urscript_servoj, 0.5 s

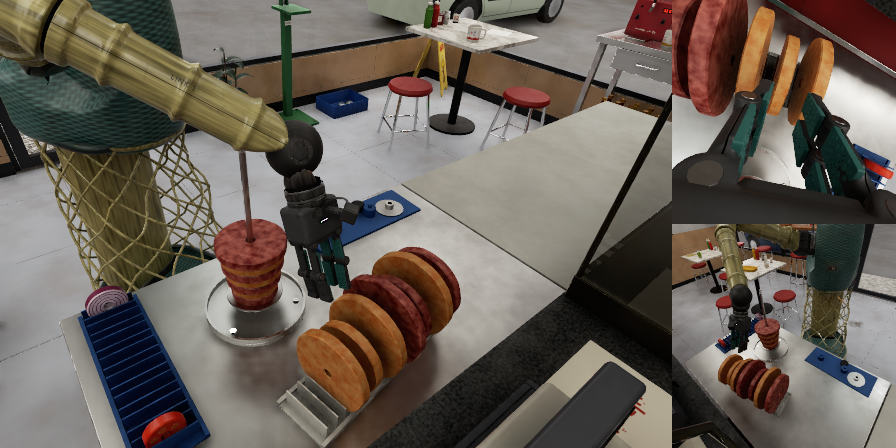R joints 126 41 32 93 -85 -48 62, 879 -396 224, 35 -15 -92, -30 -95 4, 32. Torso joints 685. Camera 1090 -872 744, -31 73 -60, 90 42 5
servoj([2.2003, 0.7116, 0.5556, 1.6275, -1.4879, -0.8405, 1.0792])
rq_move(182)
set_torso([0.685])

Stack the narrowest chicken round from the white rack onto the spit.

servoj([2.1679, 0.7358, 0.5731, 1.6120, -1.4909, -0.8013, 1.0706])
